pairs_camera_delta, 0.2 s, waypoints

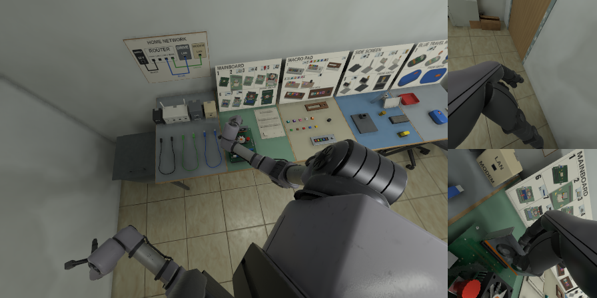R 86 -136 947, 44 24 87, -17 -92 34, 8, tips 15 33 124, 21 57 126, 5 57 125, -12 43 56, -28 40 51. L -513 428 595, -70 -5 71, 2 -100 -5, 96, tips 15 12 123, 26 -105 124, 5 -106 125, -16 -106 122, -40 -102 103. Base. Camera 925, 0 -36 -93

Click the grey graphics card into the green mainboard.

R: position x=+1 y=+1 z=+5 rotation rx=+1.0 ry=-1.8 rz=-0.4 grip=-8 thumb thumb_x=+6 thumb_y=+38 thumb_z=-20 index index_x=-2 index_y=-25 index_z=-12 middle middle_x=+0 middle_y=-18 middle_z=-10 ring ring_x=+0 ring_y=+0 ring_z=+0 little little_x=+0 little_y=+0 little_z=+0 | L: position x=+0 y=+0 z=+0
